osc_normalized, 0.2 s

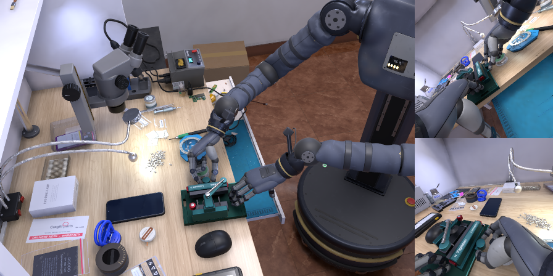R 607 -366 35, 49 53 -70, 74 -67 1, 13, tips 14 27 124, 15 67 125, 7 43 72, -10 39 64, -21 39 59. L 572 -228 17, 12 -13 -98, -65 74 -18, 96, tips 15 12 123, 21 -106 124, 4 -107 125, -13 -107 122, -28 -104 102. Camera 1154 74 923, -55 -43 -71, -57 82 -5

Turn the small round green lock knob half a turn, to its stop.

[0.003, -0.006, 0.003, 0.002, 0.005, 0.207, 0.73, 0.000, 0.000, 0.000, 0.000, 0.000, 0.000, -0.006, -0.007, 0.006, 0.000, 0.006, 0.006, 0.000, 0.000, 0.000, -0.001, -0.002, 0.000, 0.000, 0.000, 0.000, -0.85, 0.000, 0.000, 0.000, 0.000, 0.000, 0.000, 0.000, 0.000, 0.000, 0.000, 0.000, 0.000, 0.000, 0.000, 0.000]
